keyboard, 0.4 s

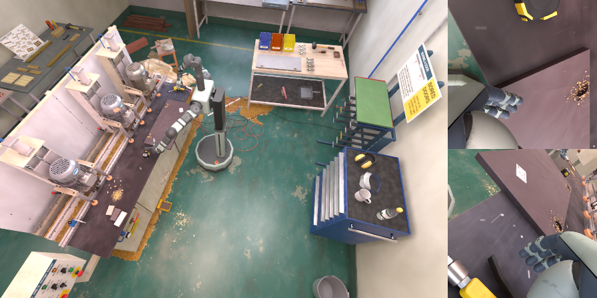R -545 1739 1864, 0 100 0, -29 0 -96, 70, tips 13 -2 104, 18 81 105, 4 81 105, -10 81 102. L -697 1679 1052, -29 5 96, -2 -100 5, 81, tips 13 11 103, 18 -89 104, 3 -90 106, -10 -90 102. Base. Camera 1803, -2 87 50, 100 2 0

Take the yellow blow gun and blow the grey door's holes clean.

R> d1 f23 e1 x1
